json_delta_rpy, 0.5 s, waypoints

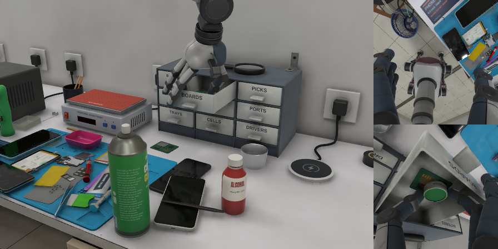R 507 -628 164, 34 1 -94, -2 100 0, 37, tips 0 -28 145, 23 79 145, 0 26 147, -23 79 145. L 529 -48 284, 0 0 -100, 0 -100 0, 126, tips 0 76 145, 23 -74 147, 0 -74 147, -23 -74 147. Camera -356 -352 453, 89 -25 -38, -27 -96 0

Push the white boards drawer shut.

{"right": {"position": {"x": -9.3, "y": 14.0, "z": 47.4}, "rotation": {"roll": -0.2, "pitch": -3.8, "yaw": -3.3}, "grip": 0.36, "thumb": {"thumb_x": 0.0, "thumb_y": -3.5, "thumb_z": 0.0}, "index": {"index_x": 0.0, "index_y": 12.7, "index_z": -6.9}, "middle": {"middle_x": 0.0, "middle_y": 4.2, "middle_z": 0.0}, "ring": {"ring_x": 0.0, "ring_y": 12.7, "ring_z": -6.9}}, "left": {"position": {"x": 0.1, "y": 0.0, "z": 0.1}}}
